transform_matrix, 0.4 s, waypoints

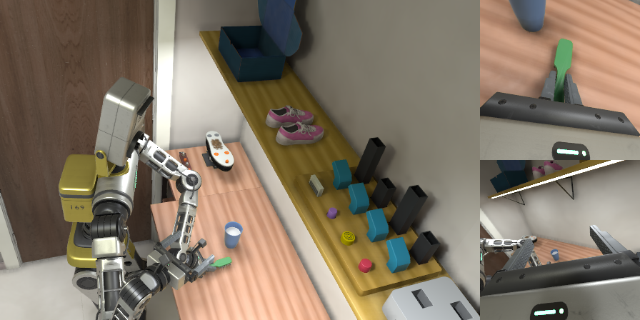R 300 -360 1300, 68 73 -7, 73 -68 2, 110. L 408 -68 788, 69 28 -67, 37 -93 0, 18. Base. Camera 226 -1117 2315, 15 73 -66, 99 -8 14
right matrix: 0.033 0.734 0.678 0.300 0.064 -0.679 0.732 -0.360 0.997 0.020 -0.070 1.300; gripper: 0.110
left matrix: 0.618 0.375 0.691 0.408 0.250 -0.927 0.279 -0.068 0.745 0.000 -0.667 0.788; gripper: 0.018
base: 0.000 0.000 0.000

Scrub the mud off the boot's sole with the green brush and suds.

right matrix: 0.032 0.734 0.678 0.299 0.064 -0.678 0.732 -0.360 0.997 0.020 -0.069 1.301
left matrix: 0.621 0.379 0.686 0.408 0.255 -0.925 0.281 -0.068 0.741 0.001 -0.671 0.818; gripper: 0.000
